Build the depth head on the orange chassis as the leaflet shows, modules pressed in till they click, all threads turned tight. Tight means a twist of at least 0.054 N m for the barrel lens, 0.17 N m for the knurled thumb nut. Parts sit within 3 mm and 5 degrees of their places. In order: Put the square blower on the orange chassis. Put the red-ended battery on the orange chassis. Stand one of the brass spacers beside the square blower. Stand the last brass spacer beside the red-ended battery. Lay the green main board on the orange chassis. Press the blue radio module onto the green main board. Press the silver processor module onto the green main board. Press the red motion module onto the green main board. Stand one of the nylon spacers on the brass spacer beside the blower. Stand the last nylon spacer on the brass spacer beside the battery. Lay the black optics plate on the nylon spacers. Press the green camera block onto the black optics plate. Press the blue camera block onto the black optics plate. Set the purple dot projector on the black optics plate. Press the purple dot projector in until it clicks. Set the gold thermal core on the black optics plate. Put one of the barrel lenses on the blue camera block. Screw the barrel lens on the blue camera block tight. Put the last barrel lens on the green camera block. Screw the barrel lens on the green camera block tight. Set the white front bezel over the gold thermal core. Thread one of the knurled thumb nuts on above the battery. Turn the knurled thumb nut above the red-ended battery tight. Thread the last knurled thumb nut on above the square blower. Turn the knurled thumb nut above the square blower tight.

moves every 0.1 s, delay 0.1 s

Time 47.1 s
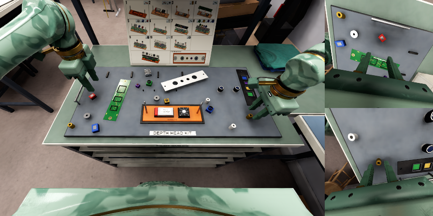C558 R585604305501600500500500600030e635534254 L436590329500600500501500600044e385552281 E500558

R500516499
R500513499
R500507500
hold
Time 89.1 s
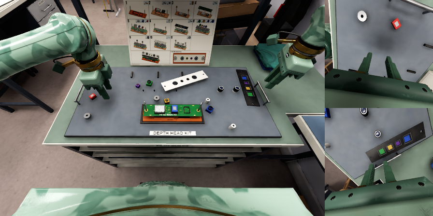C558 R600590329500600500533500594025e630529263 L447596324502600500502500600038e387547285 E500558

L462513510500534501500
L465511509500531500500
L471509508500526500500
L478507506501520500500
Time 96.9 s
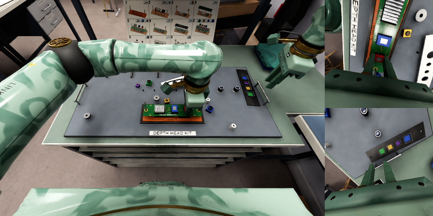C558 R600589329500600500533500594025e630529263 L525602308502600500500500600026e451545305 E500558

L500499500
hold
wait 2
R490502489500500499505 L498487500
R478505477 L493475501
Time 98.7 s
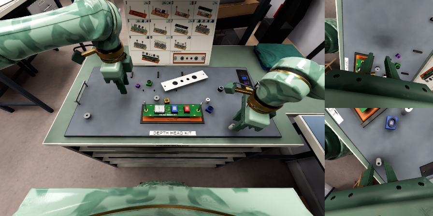C558 R565603294501600501534499594030e630534265 L465587323502600500500500600033e398539294 E500558

R500499499 L448505511e473508477
L455503510500500502500e480507481
L467503507
L479502504
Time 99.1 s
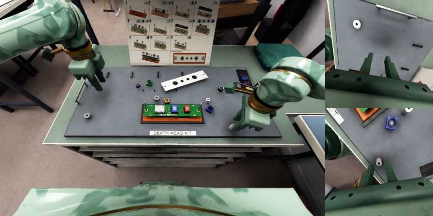C558 R565603294501600501534499594030e630534265 L442589328501600500500500600033e385542283 E500558

L489500502500500500500
hold
hold
hold
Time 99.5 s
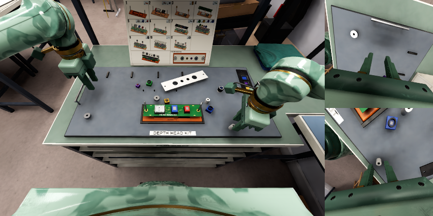C558 R565603294501600501534499594030e630534265 L436590330501600500500500600033e383542281 E500558

hold
R500507500
R500514500
R500516499 L500500500
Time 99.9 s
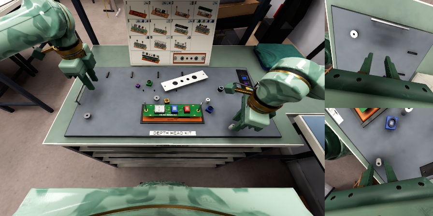C558 R565604294501600501534499594030e630535265 L436590330500600500500500600033e383542281 E500558

R500512499
R499507499500500501500
hold
hold
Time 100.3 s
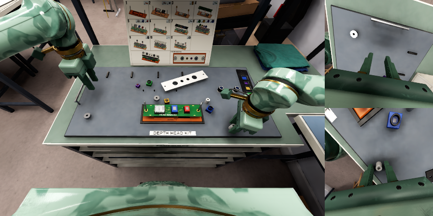C558 R565609294501600500534500594030e629537266 L436590330500600500500500600033e383542281 E500558

R500499499500500500470
hold
hold
hold
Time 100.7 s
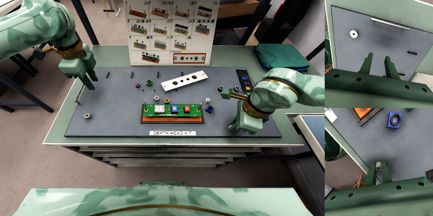C558 R565610294500600500534500594014e629537265 L436590330500600500500500600033e383542281 E500558

hold
hold
R499487501
R496472502
R486461506
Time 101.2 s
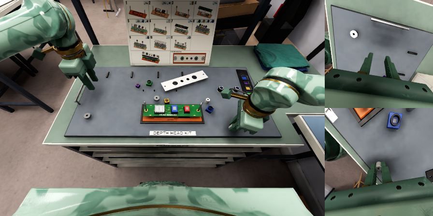C558 R565608294500600500534500594014e629536265 L436590330500600500500500600033e383542281 E500558

R475455512
R468454516
R464457517
R460470520e465480536
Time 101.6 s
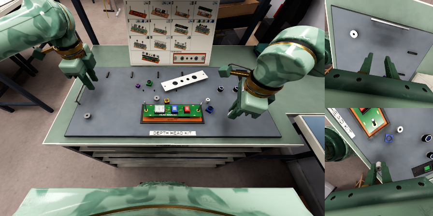C558 R555589299500600500534499594014e623528274 L436590330500600500500500600033e383542281 E500558

R458484521e462486535
R463493519
R473499514
R486504507
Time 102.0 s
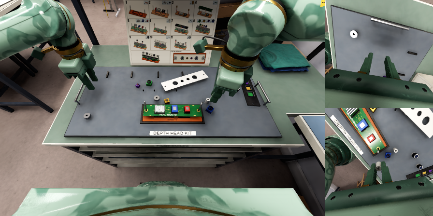C558 R539580307501600500534500594014e609521288 L436590330500600500500500600033e383542281 E500558

R496508502
hold
R500502499
hold
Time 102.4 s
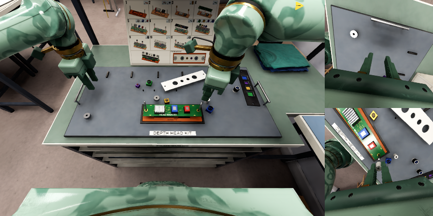C558 R535583309500600500534500594014e605523291 L436590330500600500500500600033e383542281 E500558

hold
R500506500
R500512500
R500513500
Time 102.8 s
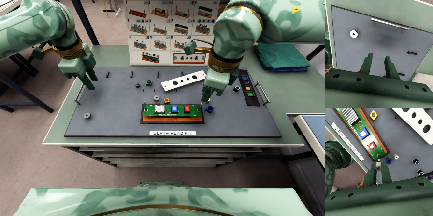C558 R535585309500600500534500594014e605523291 L436590330500600500500500600033e383542281 E500558

R500510499
R500507499
R500505499
hold
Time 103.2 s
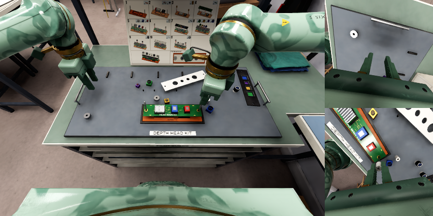C558 R535589309500600500534500594014e605526292 L436590330500600500500500600033e383542281 E500558

hold
R500500500
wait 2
R500499499
R500504499500500499500
R500513499
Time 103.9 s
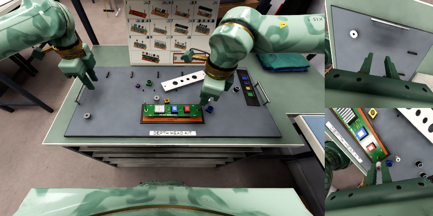C558 R535589309500600500534500594014e605527292 L436590330500600500500500600033e383542281 E500558

R500520500
R501523500
R500520500
R500514500
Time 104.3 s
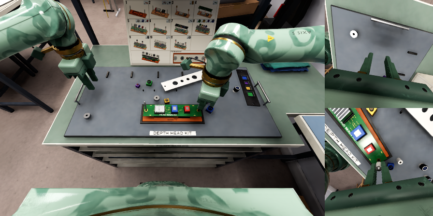C558 R535597309501600500534500594014e604531293 L436590330500600500500500600033e383542281 E500558

R500509500
R500507500
R500504500
R500502500
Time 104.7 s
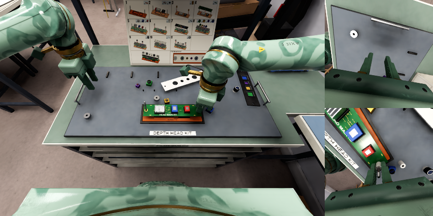C558 R535602309501600500534499594014e604534293 L436590330500600500500500600033e383542281 E500558

hold
hold
R500500499
R500499499500500500511
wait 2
